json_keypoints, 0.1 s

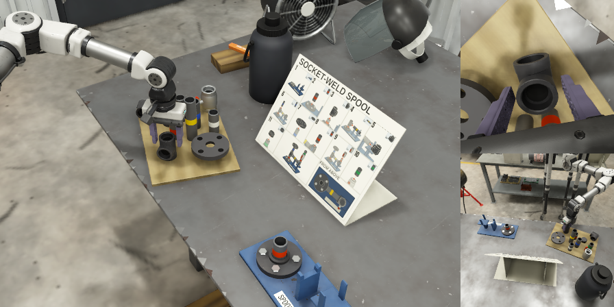R 739 -55 71, -1 0 -100, -61 79 0, 61. Base. Camera 118 -1069 1045, 48 58 -66, 76 -65 -1
{"arm": {"points": [739.6, -55.5, 191.0, 764.0, -87.6, 70.9, 714.0, -23.4, 71.1]}, "base": [0.0, 0.0, 0.000]}

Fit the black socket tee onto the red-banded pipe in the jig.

{"arm": {"points": [739.6, -55.6, 191.2, 751.7, -71.8, 71.2, 726.3, -39.1, 71.3]}}
